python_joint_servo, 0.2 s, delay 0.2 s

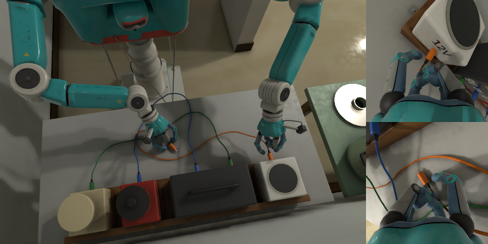R joints 82 21 -87 89 39 -54 -109, 530 67 13, 56 36 -75, -63 -41 -66, 0, tips 0 17 97, 22 0 123, 0 -16 71, -22 0 123. L joints 81 74 -94 94 -124 38 63, 622 400 68, 66 2 -75, 75 2 66, 0, tips 0 -17 97, 21 0 123, 0 16 71, -21 0 123. Torso joints 363. Base. Camera 744 79 840, -33 6 -94, 16 99 1
right.servo_j([1.430, 0.373, -1.522, 1.560, 0.688, -0.944, -1.905])
right.gripper.move(0.000)
right.move_thumb(0.000, 0.017, 0.097)
right.move_index(0.022, 0.000, 0.123)
right.move_middle(0.000, -0.016, 0.071)
right.move_ring(-0.022, 0.000, 0.123)
left.servo_j([1.410, 1.294, -1.641, 1.645, -2.158, 0.656, 1.093])
left.gripper.move(0.000)
left.move_thumb(0.000, -0.017, 0.097)
left.move_index(0.021, 0.000, 0.123)
left.move_middle(0.000, 0.016, 0.071)
left.move_ring(-0.021, 0.000, 0.123)
torso.move(0.363)
base.move(0.000, 0.000, 0.000)

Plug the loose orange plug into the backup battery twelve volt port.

right.servo_j([1.429, 0.378, -1.522, 1.572, 0.695, -0.949, -1.903])
right.move_thumb(0.000, 0.023, 0.085)
right.move_index(0.021, 0.000, 0.123)
right.move_middle(0.000, -0.017, 0.078)
right.move_ring(-0.021, 0.000, 0.123)
left.move_thumb(0.000, -0.023, 0.085)
left.move_index(0.022, 0.000, 0.123)
left.move_middle(0.000, 0.017, 0.078)
